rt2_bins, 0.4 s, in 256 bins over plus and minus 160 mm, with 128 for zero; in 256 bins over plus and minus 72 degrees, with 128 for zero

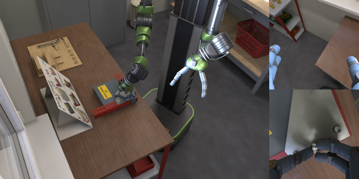R 517 -10 66, 0 1 -100, -69 72 0, 2, tips 0 -10 130, 12 12 131, -12 8 131. L 511 339 412, 62 16 -77, 12 -99 -11, 126, tips 0 75 145, 12 -74 147, -12 -74 147. Base. Camera 1267 600 1229, -54 -39 -74, -63 78 4

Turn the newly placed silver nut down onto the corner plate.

0 129 125 128 128 128 73 255 128 131 126 128 126 127 128 129 128 128 128 128 128 128 128 0 128 128 128 128 128 128 128 128 128 128 128 128
